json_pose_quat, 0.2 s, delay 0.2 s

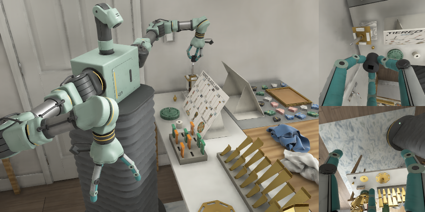R 335 -452 372, 0 0 -100, 0 100 0, 142, tips 0 -82 147, 71 41 147, -71 41 147. L 166 740 354, -22 10 -97, 87 -44 -24, 32, tips 0 23 146, 21 -12 146, -22 -13 146. Base. Camera 762 -938 969, -40 78 -49, 89 45 -3
{"right": {"position": [0.335, -0.452, 0.372], "rotation": [0.001, 0.001, 1.000, 0.001], "gripper": 0.142, "thumb": [0.000, -0.082, 0.147], "index": [0.071, 0.041, 0.147], "middle": [-0.071, 0.041, 0.147]}, "left": {"position": [0.166, 0.740, 0.354], "rotation": [0.102, -0.845, -0.521, 0.065], "gripper": 0.032, "thumb": [0.000, 0.023, 0.146], "index": [0.021, -0.012, 0.146], "middle": [-0.022, -0.013, 0.146]}, "base": [0.000, 0.000, 0.000]}

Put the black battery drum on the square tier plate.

{"right": {"position": [0.336, -0.451, 0.372]}, "left": {"position": [0.127, 0.826, 0.331], "rotation": [0.099, -0.793, -0.597, 0.072], "gripper": 0.017, "thumb": [0.000, 0.008, 0.140], "index": [0.003, -0.003, 0.138], "middle": [-0.003, -0.002, 0.137]}}
